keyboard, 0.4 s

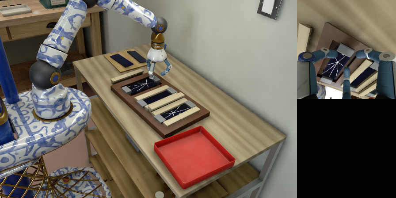R 58 692 1135, -1 100 0, 60 0 -80, 50, tips 0 -33 134, 28 16 134, -28 17 134. Base. Camera 1592, 2 59 80, 100 -3 0

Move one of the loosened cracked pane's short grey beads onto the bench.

> a4 f30 w14
